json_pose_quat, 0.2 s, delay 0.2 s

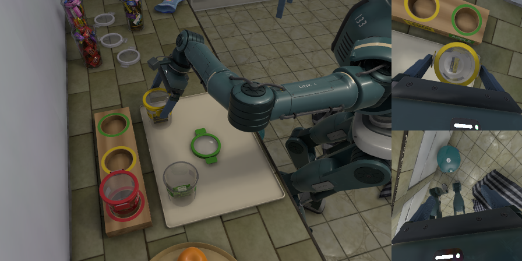R 371 -190 193, 0 0 -100, 0 -100 0, 110. L 569 356 99, 33 37 -87, 74 -68 -1, 110. Base. Camera 146 897 772, 31 -56 -77, -88 -48 0
{"right": {"position": [0.371, -0.190, 0.193], "rotation": [0.000, -1.000, 0.000, 0.000], "gripper": 0.110}, "left": {"position": [0.569, 0.356, 0.099], "rotation": [0.108, -0.885, -0.387, -0.234], "gripper": 0.110}, "base": [0.000, 0.000, 0.000]}

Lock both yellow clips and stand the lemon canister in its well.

{"right": {"position": [0.371, -0.190, 0.194]}, "left": {"position": [0.569, 0.356, 0.098], "gripper": 0.100}}
